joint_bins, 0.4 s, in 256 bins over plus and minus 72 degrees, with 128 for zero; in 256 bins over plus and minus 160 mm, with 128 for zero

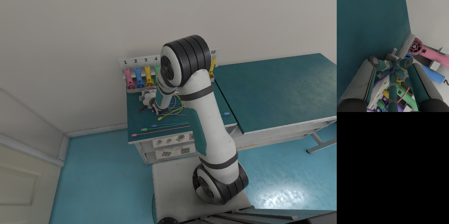R joints -20 37 125 0 -40 36, 640 215 37, 79 29 -54, 61 -39 69, 13, tips 0 -15 143, 12 -6 143, 7 10 142, -9 13 143, -11 -9 141. Torso joints 622. Base. Head -10 56. Camera 12 175 756, 55 -10 -83, -17 -99 0

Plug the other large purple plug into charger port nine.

128 125 129 128 130 128 0 128 128 128 128 128 128 129 129 129 129 128 127 128 128 128 128 128 128 128 128 128
